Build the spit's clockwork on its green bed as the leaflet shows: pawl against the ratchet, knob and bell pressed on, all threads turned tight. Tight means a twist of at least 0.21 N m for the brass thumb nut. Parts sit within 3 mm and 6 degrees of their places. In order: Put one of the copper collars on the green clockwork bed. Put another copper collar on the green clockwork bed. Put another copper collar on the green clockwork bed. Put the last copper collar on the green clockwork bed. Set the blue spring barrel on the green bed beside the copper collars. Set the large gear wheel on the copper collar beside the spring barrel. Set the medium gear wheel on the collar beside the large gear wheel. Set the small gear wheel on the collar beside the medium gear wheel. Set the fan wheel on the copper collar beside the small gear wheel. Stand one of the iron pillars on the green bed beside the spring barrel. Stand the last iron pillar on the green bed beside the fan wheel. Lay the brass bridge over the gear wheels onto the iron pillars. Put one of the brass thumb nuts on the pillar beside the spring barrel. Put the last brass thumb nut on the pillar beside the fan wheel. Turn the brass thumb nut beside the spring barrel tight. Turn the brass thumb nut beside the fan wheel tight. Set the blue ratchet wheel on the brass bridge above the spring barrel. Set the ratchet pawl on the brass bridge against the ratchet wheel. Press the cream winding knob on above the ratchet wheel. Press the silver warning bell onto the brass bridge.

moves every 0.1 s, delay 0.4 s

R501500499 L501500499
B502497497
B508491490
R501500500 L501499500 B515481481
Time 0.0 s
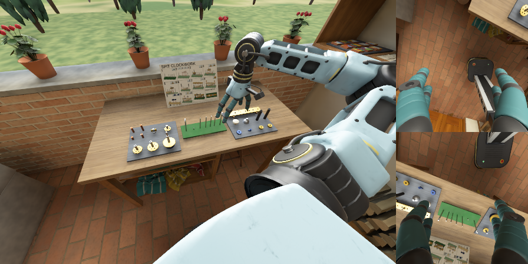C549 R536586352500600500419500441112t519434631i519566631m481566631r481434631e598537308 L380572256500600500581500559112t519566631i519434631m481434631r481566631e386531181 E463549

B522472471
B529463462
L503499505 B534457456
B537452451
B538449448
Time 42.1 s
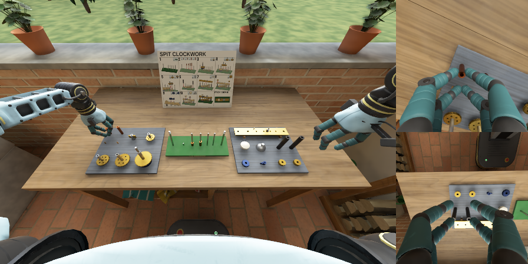C552 R602585306500600500400500501029t519478631i519522631m481522631r481478631e625535233 L390625350500600500593500537009t519512631i519487632m481492632r481506632e385546277 E500552

hold
L500492499
L502483499
L509467498500498500500
L520455496500497500500
L534450494500495500500
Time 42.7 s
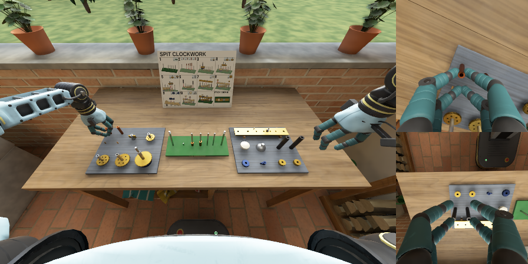C552 R602585306500600500400500501029t519478631i519522631m481522631r481478631e625535233 L390625350500600500593500537006t519510631i519488631m481493630r481505630e385546277 E500552

L547453492500494500500e502480498
L559464491500493500500e506481503
L566475490499492500500
L570485489499491500500
L572490489499490499500
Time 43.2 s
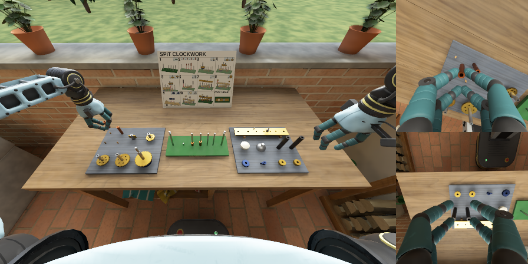C552 R602585306500600500400500501029t519478631i519522631m481522631r481478631e625535234 L397610349500600501591500541006t519510631i519488631m481493630r481505630e384541274 E500552

L573493488499490499500
L573495488500490499500e524487523
L573496488500491499500e529486525
L573496488500491499500
L573495488500490499500
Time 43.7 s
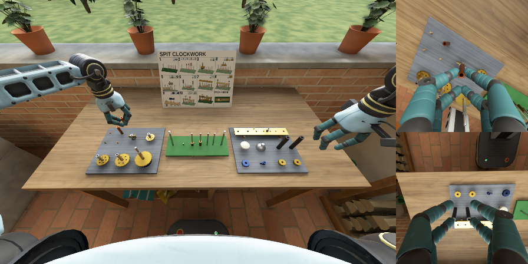C552 R602585306500600500400500501029t519478631i519522631m481522631r481478631e625535234 L424601345499600501586500551006t519510631i519488631m481493630r481505630e387535277 E500552

L573495489500490499500
L573495489500490499500
L573495489500491499500
L572496488500491499500e550492522
L572496488500491499500e553493519
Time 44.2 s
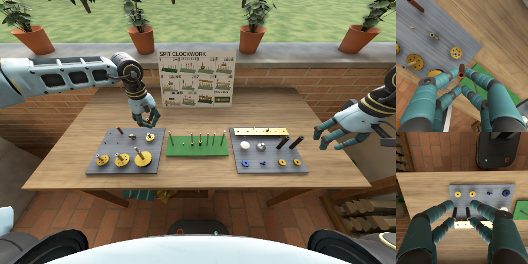C552 R602585306500600500400500501029t519478631i519522631m481522631r481478631e625535234 L454599340499600501578500563006t519510631i519488631m481493630r481505630e399529287 E500552

L572495489500490499500e556495517
L572495489500490499500e558498514
L570495489500491499500
L567497489500491499500
L554499491501493499500
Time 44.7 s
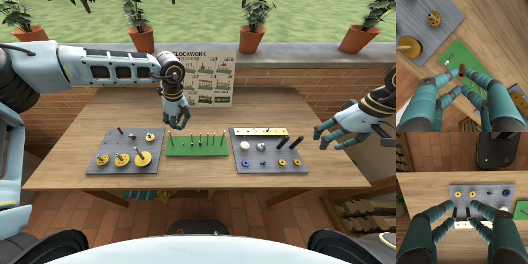C552 R602585306500600500400500501029t519478631i519522631m481522631r481478631e625535233 L484597336499600500569501572006t519510631i519488631m481493630r481505630e418526296 E500552

L540502493501495499500
L522504496
L510505497
L502504499500499499500
hold
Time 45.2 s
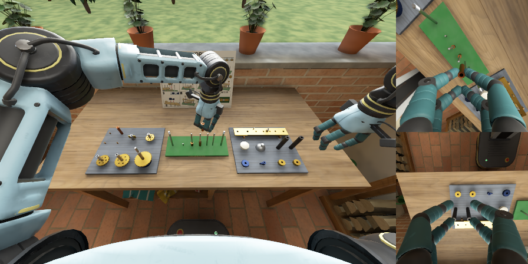C552 R601586306500600500400500501029t519478631i519522631m481522631r481478631e625535233 L509596333499600500560501580006t519510631i519488631m481493630r481505630e441526300 E500552

L499501499
hold
hold
hold
hold
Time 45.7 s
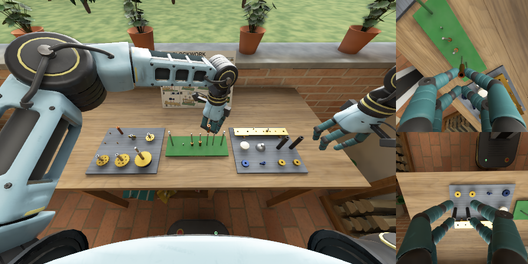C552 R601586306500600500400500501029t519478631i519522631m481522631r481478631e625535233 L515598332499600500558500582006t519510631i519488631m481493630r481505630e446528300 E500552

hold
L498499499
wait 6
L499500499
L499502498
L499505498
L499508498
L499510499
L498510499
L498507499
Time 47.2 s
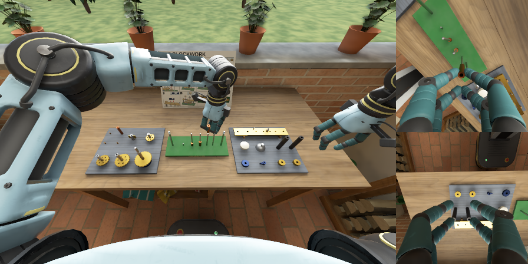C552 R601586306500600500400500501029t519478631i519522631m481522631r481478631e625535233 L514598332500600500558500582006t519510631i519488631m481493630r481505630e446528301 E500552

L499504499
hold
hold
hold
L499507499
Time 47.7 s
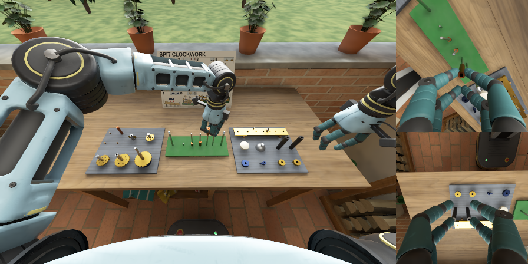C552 R601586306500600500400500501029t519478631i519522631m481522631r481478631e625535233 L514602332500600500558500582006t519510631i519488631m481493630r481505630e446530301 E500552

L499516499
L499528499t500492497i500516493
L499536500
L499540500
L499539499
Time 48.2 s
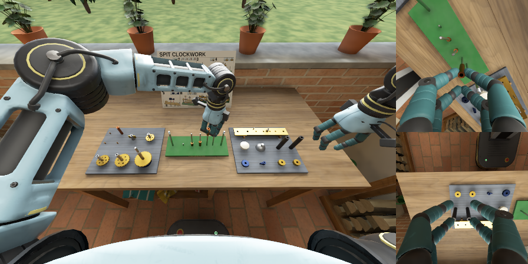C552 R601586306500600500400500501029t519478631i519522631m481522631r481478631e625535233 L514603332500600500558500582006t519510631i519488631m481493630r481505630e446530301 E500552

L499532499
L499525499t500494498i500512495m500508496r500491496
L499516499t500498500i500504499m500503499r500497499
Lt500501500i500499500m500499500r500501500
Lt500503500i500497500m500497500r500503500
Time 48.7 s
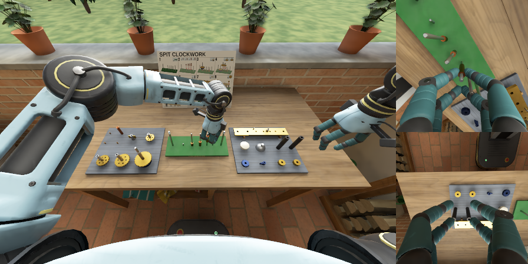C552 R601586306500600500400500501029t519478631i519522631m481522631r481478631e625535233 L514617332499600500558501582006t519510631i519488631m481493630r481505630e448537303 E500552

Lt500505500i500495500m500495500r500505500
Lt500509499i500491499m500490500r500512500
Lt500506499i500494499
Li500497499
Lr500504500
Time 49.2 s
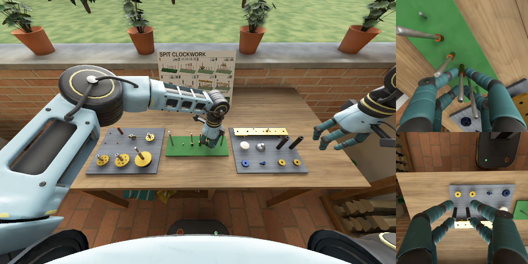C552 R601586306500600500400500501029t519478631i519522631m481522631r481478631e625535233 L514624332500600500558500582009t519512632i519486632m481492631r481507631e449541303 E500552

Li500501500m500498500
Lt500499500
L499500499
hold
L499501499
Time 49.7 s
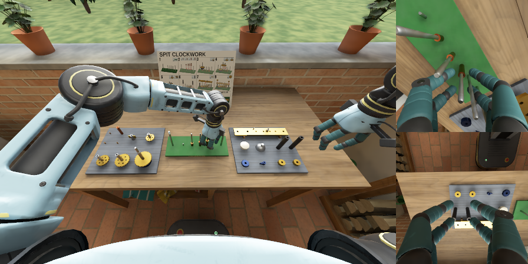C552 R601586306500600500400500501029t519478631i519522631m481522631r481478631e625535233 L514624332500600500558500582023t519520631i519480631m481481631r481519631e449541303 E500552

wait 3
L499493499
L499485499
L499470499
L499457498
L499447499e495473494
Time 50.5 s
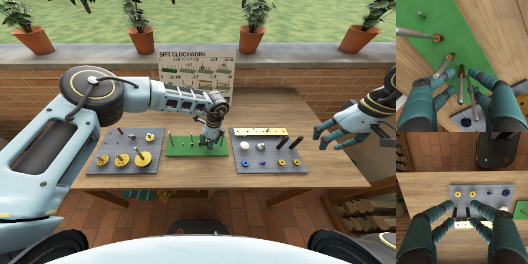C552 R601586306500600500400500501029t519478631i519522631m481522631r481478631e625535233 L514625332500600500558500582022t519519631i519481631m481481631r481519631e449541303 E500552

L497444499e494472493
L488451500500502500500
L477462502500504500500
L460478505500506500500
L447490507500508500500
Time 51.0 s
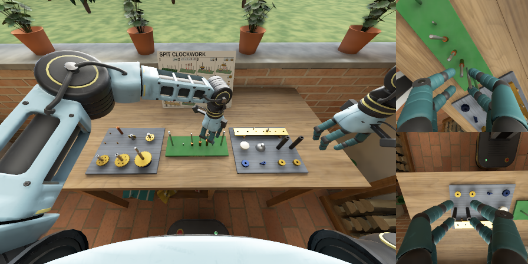C552 R601586306500600500400500501029t519478631i519522631m481522631r481478631e625535233 L514610332500600500558500582022t519519631i519481631m481481631r481519631e447534302 E500552

L437499508499509500500
L433503509499510500500
L431504509499510501500
L431504509500510501500
L431504509500510501500e454503483
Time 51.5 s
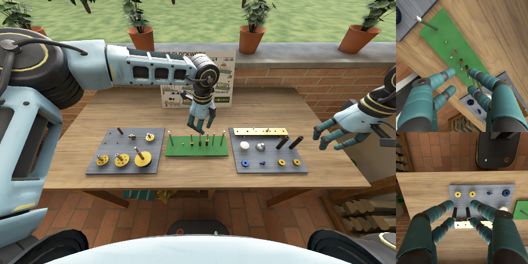C552 R601586306500600500400500501029t519478631i519522631m481522631r481478631e625535234 L501598334500600501564499577022t519519631i519481631m481481631r481519631e436527300 E500552

L430505509500510501500
L430505509499510501500
L430505509499510501500
L430504509500510501500
L431504509500510500500
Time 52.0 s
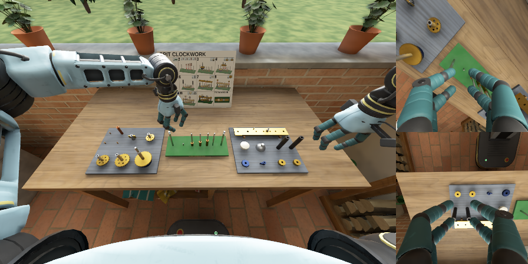C552 R602586306500600500400500501029t519478631i519522631m481522631r481478631e625535233 L474599339501600501574499567022t519519631i519481631m481481631r481519631e414528295 E500552

L431504509500510500500
L431504509500510501500e476509480
L431505509500510501500e479508480
L431505509500510501500e483507483
L433504509500510501500
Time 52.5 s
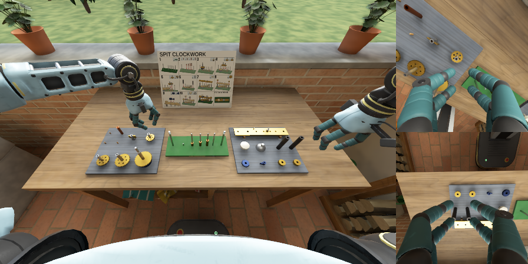C552 R602586306500600500400500501029t519478631i519522631m481522631r481478631e625535233 L448601343500600500582499557022t519519631i519481631m481481631r481519631e397532286 E500552

L437506508500509501500
L448515507501507501500
L462524505501505501500
L477530503
L489530501500502501500
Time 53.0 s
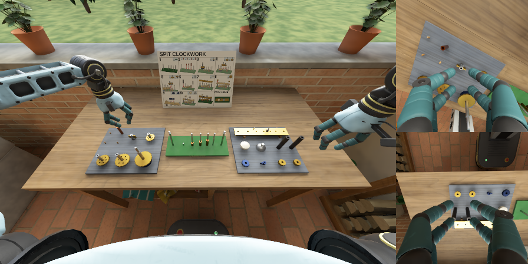C552 R602585306500600500400500501029t519478631i519522631m481522631r481478631e625535233 L417603348501600500590500543022t519519631i519481631m481481631r481519631e388535278 E500552

L497524500
L500516499
L500508498501500500500
hold
hold
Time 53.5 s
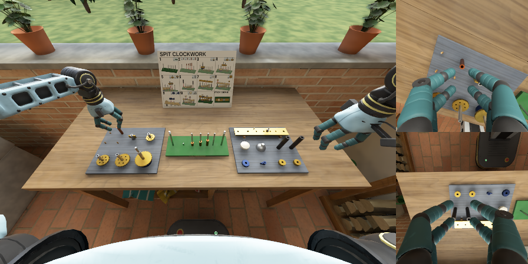C552 R602585306500600500400500501029t519478631i519522631m481522631r481478631e625535233 L405613350500600500593500538022t519519631i519481631m481481631r481519631e386540277 E500552

hold
hold
hold
hold
L501499499
hold
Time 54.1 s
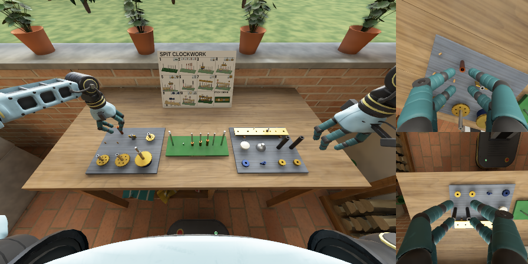C552 R602585306500600500400500501029t519478631i519522631m481522631r481478631e625535233 L405616350500600500593500538022t519519631i519481631m481481631r481519631e386542278 E500552

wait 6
L500504499
L500509499
L500513499
L499514499
L499511499
L499507499
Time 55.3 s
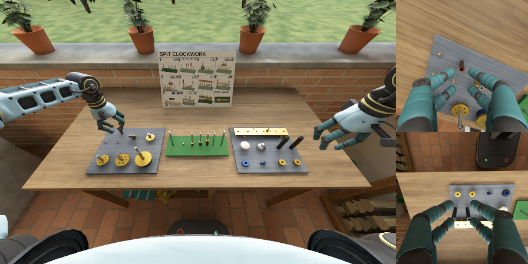C552 R602585306500600500400500501029t519478631i519522631m481522631r481478631e625535233 L405616350500600500593500538022t519519631i519481631m481481631r481519631e386542278 E500552

L500504499
hold
hold
Lt500496500i500504500m500504500r500495500
hold
